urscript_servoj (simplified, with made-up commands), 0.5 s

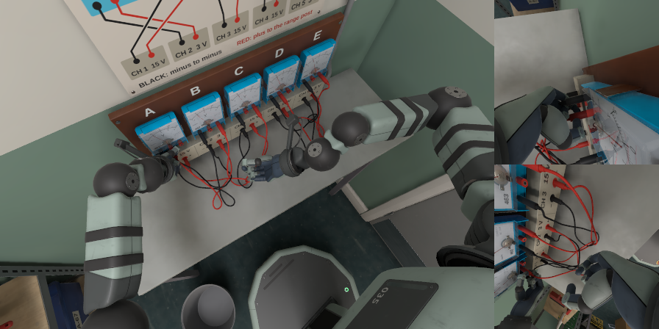R joints 61 52 110 127 44 30 89, 476 -49 177, 64 77 -4, 2 -7 -100, 11, tips 14 23 90, 14 56 91, 5 36 63, -8 34 56. L joints 77 20 108 64 68 14 61, 638 44 138, 49 -76 -43, 8 -45 89, 0, tips 8 -30 89, 15 -47 92, 5 -38 53, -9 -36 47. Torso joints 760. Base. Camera 290 88 762, 29 -24 -93, -66 -75 -1
right: servoj([1.0571, 0.9059, 1.9154, 2.2213, 0.7723, 0.5266, 1.5539])
right: rq_move(221)
right: set_thumb([0.014, 0.023, 0.090])
right: set_index([0.014, 0.056, 0.091])
right: set_middle([0.005, 0.036, 0.063])
right: set_ring([-0.008, 0.034, 0.056])
left: servoj([1.3497, 0.3518, 1.8879, 1.1169, 1.1796, 0.2432, 1.0697])
left: rq_move(255)
left: set_thumb([0.008, -0.030, 0.089])
left: set_index([0.015, -0.047, 0.092])
left: set_middle([0.005, -0.038, 0.053])
left: set_ring([-0.009, -0.036, 0.047])
set_torso([0.760])
set_base([0.000, 0.000, 0.0000])

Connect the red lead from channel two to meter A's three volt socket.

right: servoj([1.0558, 0.9041, 1.9151, 2.2096, 0.7683, 0.5190, 1.5462])
right: rq_move(219)
right: set_index([0.014, 0.057, 0.091])
left: servoj([1.3693, 0.3112, 1.8743, 1.0267, 1.1509, 0.2245, 1.0281])
left: set_thumb([0.016, -0.046, 0.081])
left: set_index([0.019, -0.030, 0.081])
set_base([0.000, 0.000, -0.0002])
